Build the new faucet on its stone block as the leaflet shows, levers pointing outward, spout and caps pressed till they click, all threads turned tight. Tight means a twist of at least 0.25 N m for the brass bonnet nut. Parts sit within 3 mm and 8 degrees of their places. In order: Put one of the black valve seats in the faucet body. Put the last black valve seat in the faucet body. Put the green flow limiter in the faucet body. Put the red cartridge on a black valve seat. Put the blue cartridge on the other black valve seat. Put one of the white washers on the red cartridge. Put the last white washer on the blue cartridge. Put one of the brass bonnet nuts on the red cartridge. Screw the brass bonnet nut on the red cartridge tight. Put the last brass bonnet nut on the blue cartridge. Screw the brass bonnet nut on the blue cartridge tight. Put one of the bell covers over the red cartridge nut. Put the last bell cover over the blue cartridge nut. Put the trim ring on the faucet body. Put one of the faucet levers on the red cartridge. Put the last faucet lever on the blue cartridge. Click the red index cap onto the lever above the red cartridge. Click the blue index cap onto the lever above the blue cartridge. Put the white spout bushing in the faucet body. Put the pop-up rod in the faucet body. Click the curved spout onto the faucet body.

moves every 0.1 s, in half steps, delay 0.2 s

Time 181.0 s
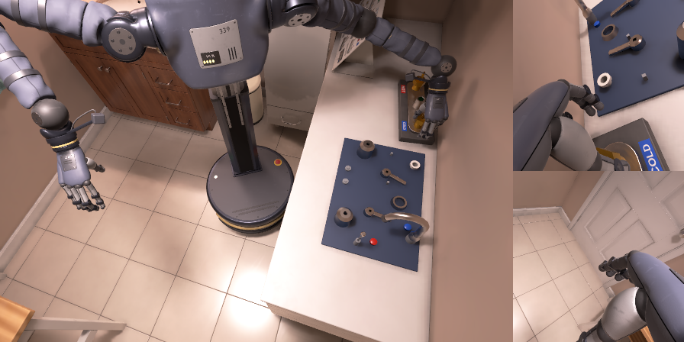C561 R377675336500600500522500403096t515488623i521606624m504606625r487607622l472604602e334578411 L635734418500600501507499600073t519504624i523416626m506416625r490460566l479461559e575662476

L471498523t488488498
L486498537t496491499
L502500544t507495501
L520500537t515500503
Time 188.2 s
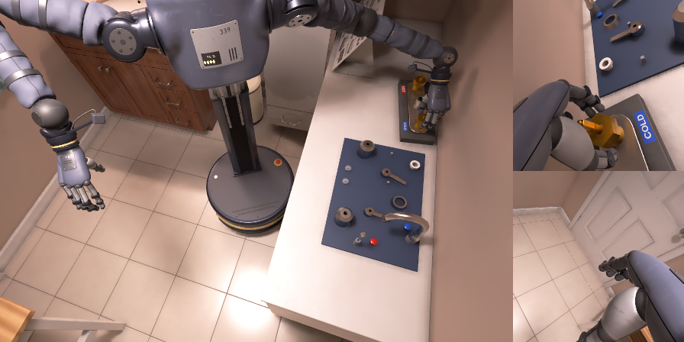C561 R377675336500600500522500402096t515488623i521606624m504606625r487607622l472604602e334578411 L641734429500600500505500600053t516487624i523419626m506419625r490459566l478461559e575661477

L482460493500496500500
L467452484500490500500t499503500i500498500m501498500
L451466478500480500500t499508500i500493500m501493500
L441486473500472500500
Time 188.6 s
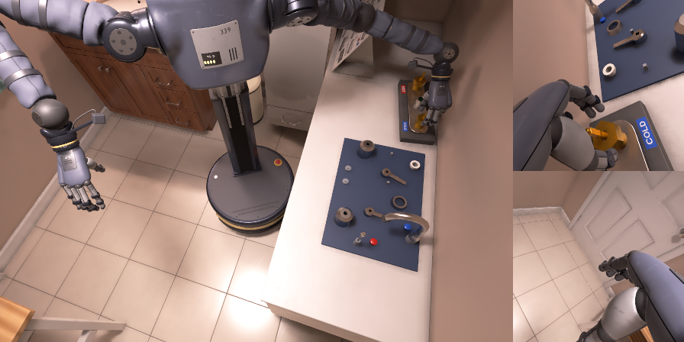C561 R377675336500600500522500402096t515488623i521606624m504606625r487607622l472604602e334578411 L638727428500600500503500600053t516487624i523419626m506419625r490460566l479460559e574660481

L431498469500466500500t500505500m500495500
L424500464500464500500
L416502462498464502500
L414502460498466502500e437530523
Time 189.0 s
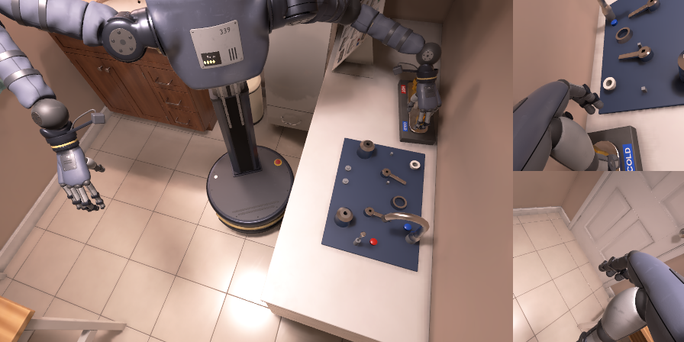C561 R377675336500600500522500402096t515488623i521606624m504606625r487607622l472604602e334578411 L625724422500600501481499598067t515494624i523413626m507412625r490460566l479460559e564659492

L414502460498466500500e428550506
L416502460500464500500e424556496
L418502462500464500500e423558486
L420504462500464500500e419562476
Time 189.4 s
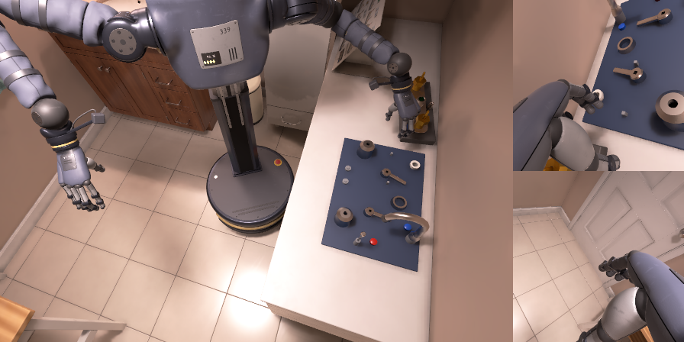C561 R377675336500600500522500402096t515488623i521606624m504606625r487607622l472604602e334578411 L607725413500600500457500590067t515494624i523412626m506412625r490460566l479460559e551665497

L432506467500468500500e423558470
L447510473500474500500
L467520484500484500500
L482528493
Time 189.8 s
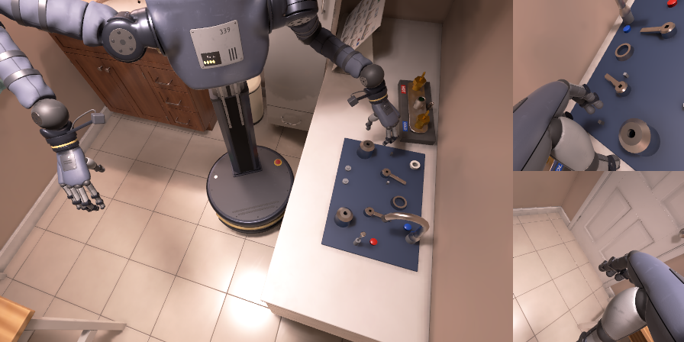C561 R377675336500600500522500402096t515488623i521606624m504606625r487607622l472604602e334578411 L591725406500600500436500577067t515494624i523412626m506412625r490460566l479460559e534678493

L494524498500500502500
hold
hold
hold
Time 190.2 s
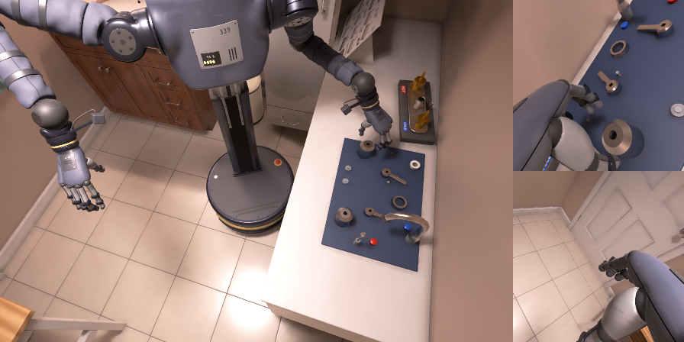C561 R377675336500600500522500402096t515488623i521606624m504606625r487607622l472604602e334578411 L587730404500600500432500574067t515494624i523412626m506412625r490460566l479460559e527682489

L496508504
L494518506500500498500
L494530504e496496506
L498536500e512492509
L500534500e512494505
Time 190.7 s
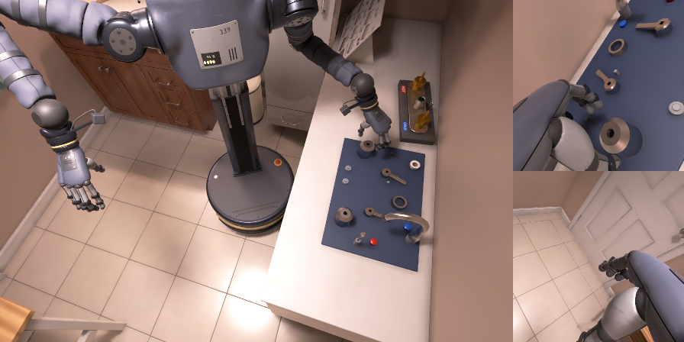C561 R377675336500600500522500402096t515488623i521606624m504606625r487607622l472604602e334578411 L586732405500600500432500574067t515494624i523412626m506412625r490460566l479460559e526682489

L500528500
L500520500
L500516500
hold
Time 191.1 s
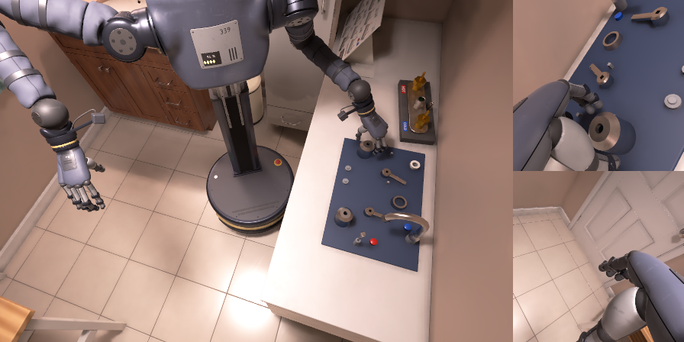C561 R377675336500600500522500402096t515488623i521606624m504606625r487607622l472604602e334578411 L586739405500600500432500574067t515494624i523412626m506412625r490460566l479460559e527681490

hold
L500500500
Lt500494500i500504500m500505500
hold
Li500504500m500505500
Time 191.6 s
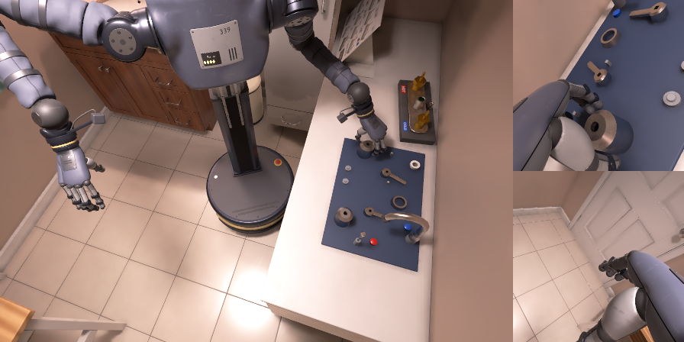C561 R377675336500600500522500402096t515488623i521606624m504606625r487607622l472604602e334578411 L586741405501600500432500574067t515494624i523412626m506412625r490460566l479460559e527682489

Lt500495500i500504500m500505500
Li500504500m500505500
Lt500496500i500505500m500505500
Lt500496500i500505500m500505500
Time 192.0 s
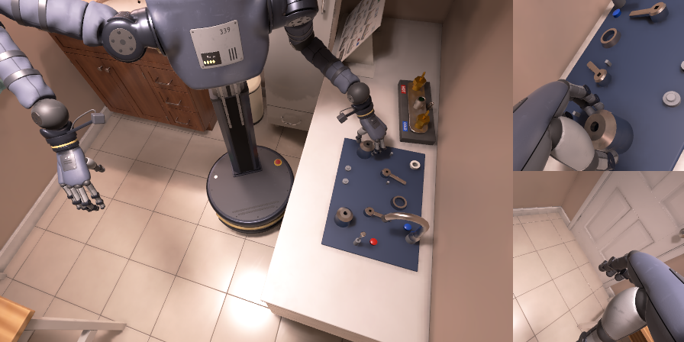C561 R377675336500600500522500402096t515488623i521606624m504606625r487607622l472604602e334578411 L586741405501600500432500574056t515488624i523417626m506418626r490460566l479460559e527682490

Lt500501500i500505500m500500499
Lt500496499i500501499m500502499
Lt501487498i500504499m500505498r500500497l500500498
Lt501479497i499507499m500509498
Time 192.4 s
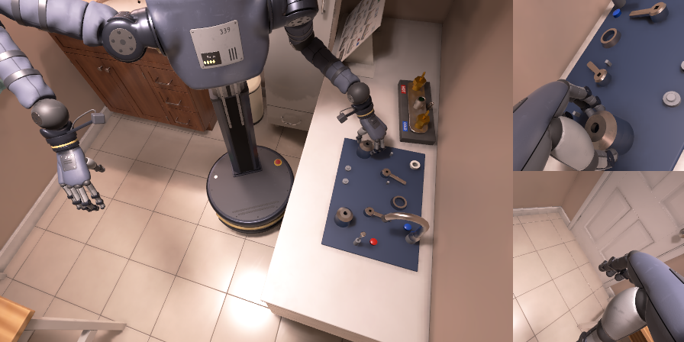C561 R377675336500600500522500402096t515488623i521606624m504606625r487607622l472604602e334578411 L586741405500600500432500574051t515487624i524422626m506421625r490460566l479460559e527682490

Lt501480497i499509499m500510498r500500497l501500497
Lt501480497i499511499m500511498r500500497
Lr500500497l501499498
Lr500500497l500500498
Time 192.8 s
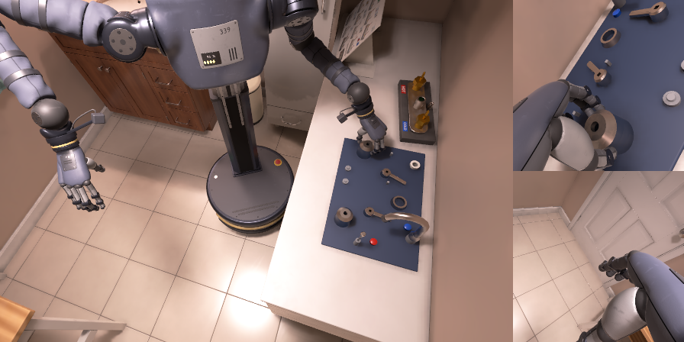C561 R377675336500600500522500402096t515488623i521606624m504606625r487607622l472604602e334578411 L586741405500600500432500574047t515484624i523421625m506422625r490460563l479460557e527682490

Lr500500497l500500498
hold
Lr500499497l500499498
hold
hold
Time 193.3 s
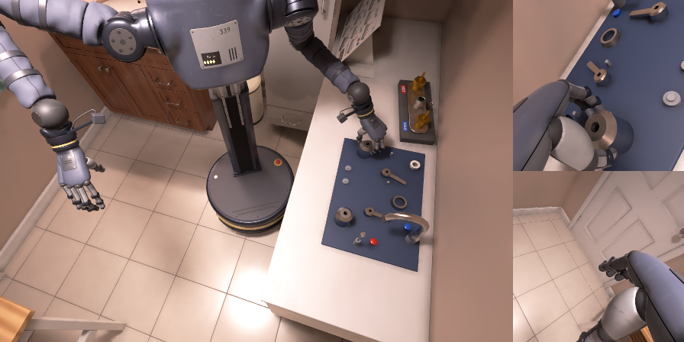C561 R377675336500600500522500402096t515488623i521606624m504606625r487607622l472604602e334578411 L586741405501600500432500574047t515485624i524422625m507423625r490460559l479460554e527682490

Lt502479496r500499499l500499499
hold
hold
Lr499499499l500500499
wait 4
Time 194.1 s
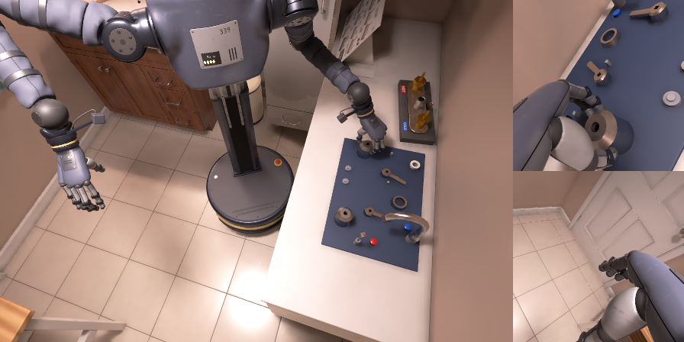C561 R377675336500600500522500402096t515488623i521606624m504606625r487607622l472604602e334578411 L586741405501600500432500574047t515485624i524422625m507423625r490458556l478458551e527682490

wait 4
L500484500
L502468502
L506450506500498500500
L513442515500494500500
L532450538500482500500
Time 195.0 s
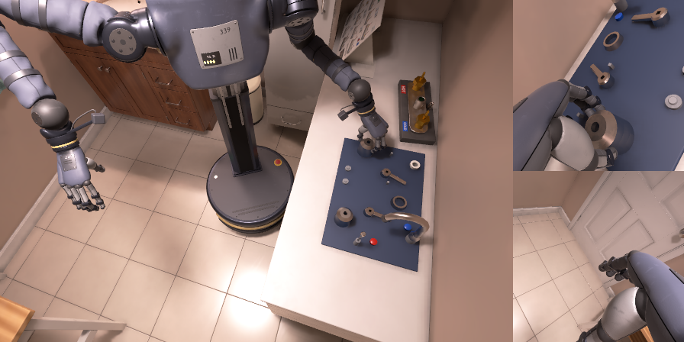C561 R377675336500600500522500402096t515488623i521606624m504606625r487607622l472604602e334578411 L586737405500600500432500573047t515485624i524422625m507423625r490458556l478458551e527681490

L555464563500472500500
L564470575500466502500
L568468577500466500500
L568470577502466500500
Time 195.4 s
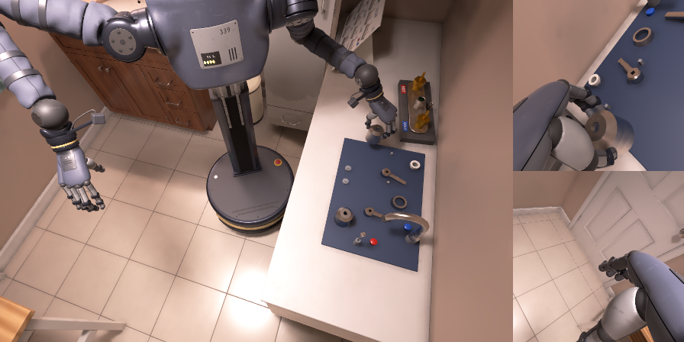C561 R377675336500600500522500402096t515488623i521606624m504606625r487607622l472604602e334578411 L595727415500600500422501562047t515485624i524422625m507423625r490458556l478458551e528678494

L566470577502466500500
L566468575500466500500
L566468577500466498500
L566470577500466498500
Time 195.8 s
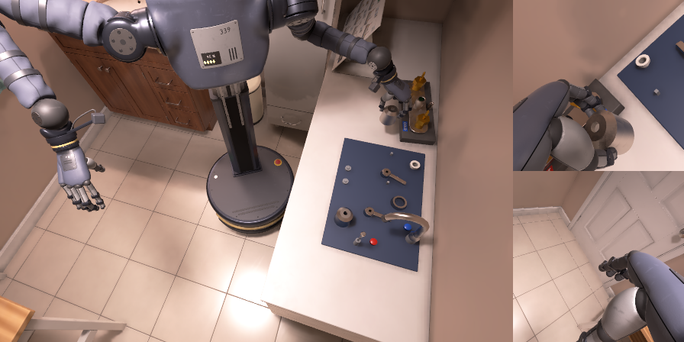C561 R377675336500600500522500402096t515488623i521606624m504606625r487607622l472604602e334578411 L609720431500600500409500540047t515485624i524422625m507423625r490458556l478458551e529676496

L568470577502466500500
L568468575502466500500
L566468575500466500500
L566470575500466498500
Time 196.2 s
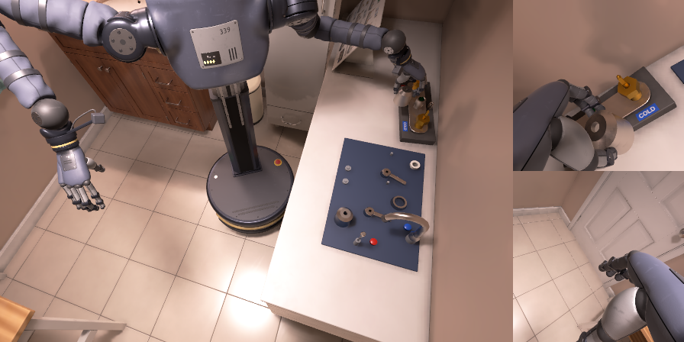C561 R377675336500600500522500402096t515488623i521606624m504606625r487607622l472604602e334578411 L624714448500600500401500516047t515485624i524422625m507423625r490458556l478458551e533674497

L566468575502466498500
L566468577502466500500
L566470575500466500500e548480496
L557478565500468500500e544480496
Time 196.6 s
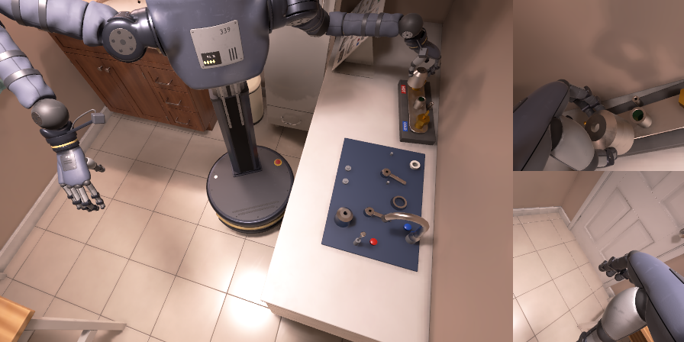C561 R377675336500600500522500402096t515488623i521606624m504606625r487607622l472604602e334578411 L639707464500600500400500490047t515485624i524422625m507423625r490458556l478458551e540673496

L545486552502474498500
L528506533502484498500
L513522517
L504518504
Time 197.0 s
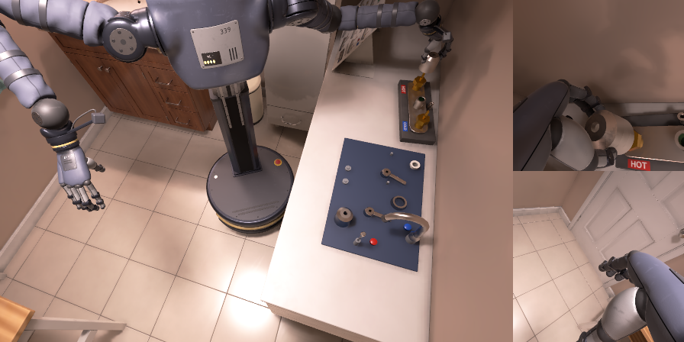C561 R377675336500600500522500402096t515488623i521606624m504606625r487607622l472604602e334578411 L650703477500600500405500470047t515485624i524422625m507423625r490458556l478458551e550669494

hold
hold
L498512500502500500500
L496528500504500500500
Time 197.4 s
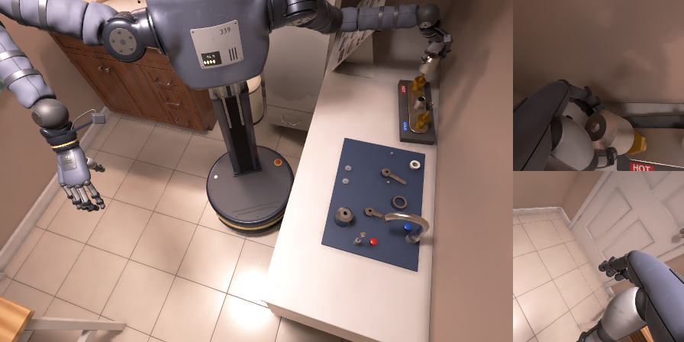C561 R377675336500600500522500402096t515488623i521606624m504606625r487607622l472604602e334578411 L651707479500600500405500468047t515485624i524422625m507423625r490458556l478458551e551669493

L496540500
L498546500
L500550500
L500548500
